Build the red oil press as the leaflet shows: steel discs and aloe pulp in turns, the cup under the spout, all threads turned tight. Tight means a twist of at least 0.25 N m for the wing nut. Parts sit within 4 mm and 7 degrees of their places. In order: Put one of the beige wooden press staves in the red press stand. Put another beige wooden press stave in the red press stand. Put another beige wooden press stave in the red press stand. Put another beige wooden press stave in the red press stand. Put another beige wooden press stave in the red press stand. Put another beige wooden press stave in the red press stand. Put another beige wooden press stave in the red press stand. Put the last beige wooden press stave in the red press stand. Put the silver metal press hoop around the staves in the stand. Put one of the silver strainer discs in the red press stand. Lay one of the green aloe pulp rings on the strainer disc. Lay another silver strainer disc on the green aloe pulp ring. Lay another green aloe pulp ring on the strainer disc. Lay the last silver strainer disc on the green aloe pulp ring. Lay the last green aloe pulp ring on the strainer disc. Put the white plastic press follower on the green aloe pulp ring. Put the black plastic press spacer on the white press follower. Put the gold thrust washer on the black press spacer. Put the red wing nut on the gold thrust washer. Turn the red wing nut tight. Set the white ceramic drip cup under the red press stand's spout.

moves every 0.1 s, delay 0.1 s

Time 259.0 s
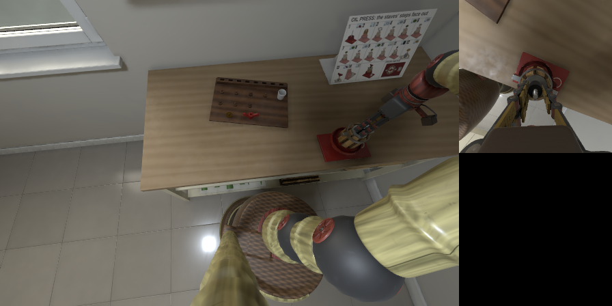C569 R632647331500600499585500552036e571531260

hold
hold
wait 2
R499493499
R499487499
R498476500
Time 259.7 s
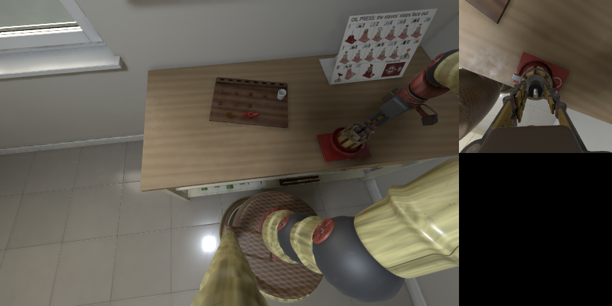C569 R632645331500600499585500552042e571531259

R494468501501500500504
R485465504
R474469508
R461481512
R450494516
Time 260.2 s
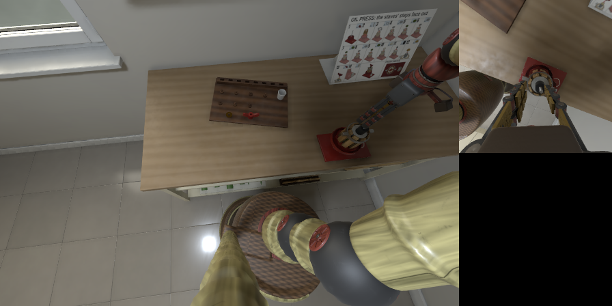C569 R624631334500600500585499552044e565528255

R442503518
R439508519
R438511519
R439514518
R440516518
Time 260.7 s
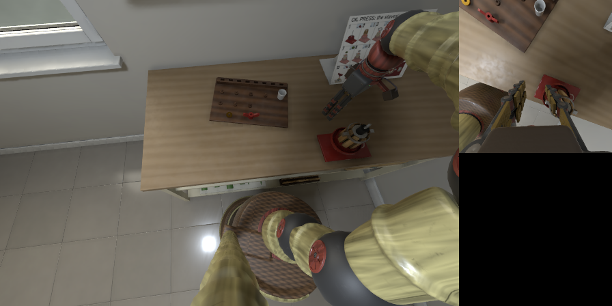C569 R592636344501600500585499552046e558528253

R440518518
R440520518
R441522518
R442524518
R443524518
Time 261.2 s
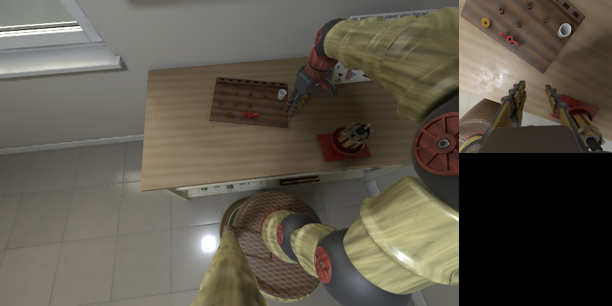C569 R562646354502600500585499552046e554530261

R443525518
R443525518
R443525518
R444525517
R444525517
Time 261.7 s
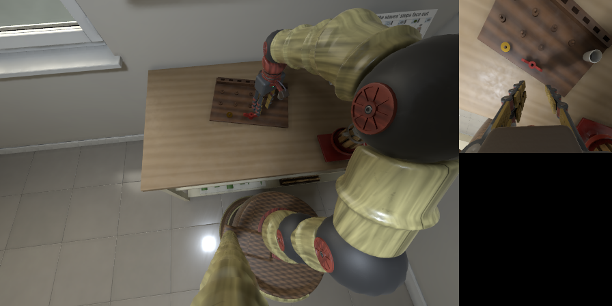C569 R532659363502600500585499552046e546535276

R444525517
R446524517
R451523515
R463522511
R475520507
